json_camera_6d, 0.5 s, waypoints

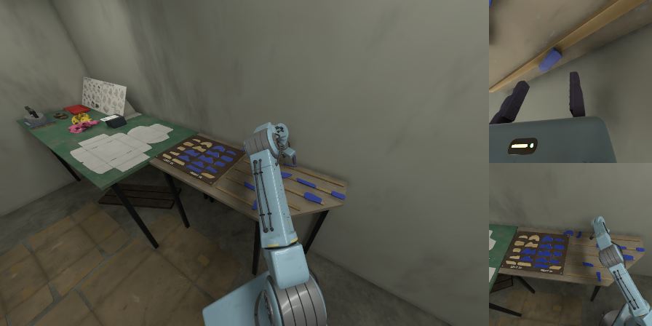R 239 -39 964, 36 57 74, -57 -50 66, 70. Head -26 38. Camera 620, 0 -79 -62
{"arm": {"position": [0.239, -0.039, 0.964], "rotation": [-0.744, 0.651, -0.149, -0.565, -0.496, 0.659], "gripper": 0.070}, "head": [-0.455, 0.663]}

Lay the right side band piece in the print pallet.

{"arm": {"position": [0.256, -0.028, 0.970], "rotation": [-0.701, 0.695, -0.161, -0.590, -0.438, 0.678], "gripper": 0.070}, "head": [-0.455, 0.663]}
